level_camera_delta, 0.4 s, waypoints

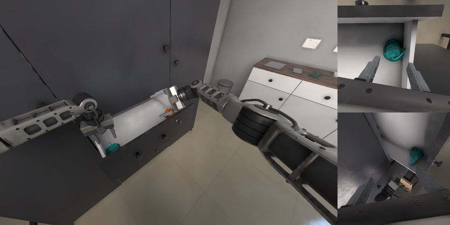R -55 368 458, -89 46 -1, 40 76 -51, 94. L -293 462 332, 1 100 -1, -88 1 -47, 60. Base. Head 6 42. Camera 624, 0 67 74, 100 0 0

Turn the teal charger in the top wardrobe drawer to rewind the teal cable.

R500500500 L499507501500586499485 B500500500 E500500
